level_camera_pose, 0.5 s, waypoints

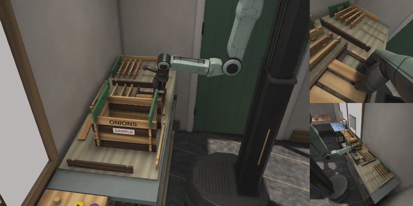R -6 888 1321, -21 94 -26, 13 29 95, 18, tips 18 28 149, 21 77 150, 8 53 79, -13 45 71. Base. Camera 948, 0 58 81, 100 1 0
R498722580479594474513529595018t500500500i500500500m500500500r500500500 B500500500

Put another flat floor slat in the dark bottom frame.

R499725580477594475513528595003t503520495i503482494m500500501
